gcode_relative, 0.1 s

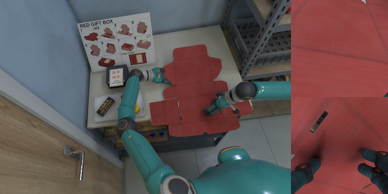R 436 -6 25, 18 37 -91, -70 69 15, 55, tips 0 -36 145, 12 39 147, -12 34 146. L 650 144 32, 18 -87 -45, -95 -3 -32, 0, tips 0 6 144, 12 -3 146, -12 -3 146. Base. Camera 42 249 929, 48 7 -87, -8 -99 -12

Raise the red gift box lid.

T1 G91 G1 X3.5 Y3.3 Z0.3 A1.1 B-2.1 C-6.8 S57.4
